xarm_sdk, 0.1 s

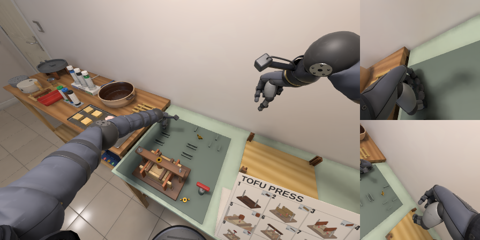R 514 -220 1223, 0 0 -100, 100 0 0, 17, tips 15 24 124, 15 69 125, 6 43 74, -10 40 66, -22 39 60. L 728 166 825, 1 0 -100, -100 0 -1, 10, tips 17 -27 107, 18 -62 108, 6 -43 74, -10 -40 66, -21 -39 60. Base. Camera 130 8 1515, 69 7 -72, 10 -99 0
right.set_servo_cartesian([513.7, -220.2, 1222.8, -180.0, 0.0, 89.9])
right.set_gripper_position(146)
right.move_thumb(15.0, 24.5, 124.2)
right.move_index(15.0, 68.6, 125.5)
right.move_middle(6.5, 43.4, 74.3)
right.move_ring(-9.7, 40.1, 65.9)
right.move_little(-21.6, 39.2, 60.0)
left.set_servo_cartesian([727.9, 165.5, 825.4, -179.5, -0.2, -89.8])
left.set_gripper_position(91)
left.move_thumb(17.1, -27.4, 106.7)
left.move_index(17.7, -62.4, 108.3)
left.move_middle(6.3, -43.1, 73.8)
left.move_ring(-10.1, -39.9, 65.9)
left.move_little(-21.3, -39.2, 59.8)
base.move(0.0, 0.0, 0.0)

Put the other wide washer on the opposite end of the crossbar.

right.set_servo_cartesian([513.8, -220.1, 1222.7, -180.0, 0.0, 89.9])
right.set_gripper_position(144)
right.move_thumb(15.3, 24.6, 123.9)
right.move_index(15.5, 69.3, 125.2)
right.move_middle(6.6, 43.4, 74.8)
right.move_ring(-10.4, 40.2, 65.7)
right.move_little(-21.4, 39.2, 60.1)
left.set_servo_cartesian([727.8, 165.9, 824.8, -179.5, -0.2, -89.8])
left.set_gripper_position(64)
left.move_thumb(18.1, -30.4, 105.7)
left.move_index(18.7, -59.4, 106.3)
left.move_middle(6.3, -43.1, 71.8)
left.move_ring(-10.1, -40.9, 63.9)
left.move_little(-21.3, -39.2, 57.8)
base.move(0.1, 0.0, 0.0)
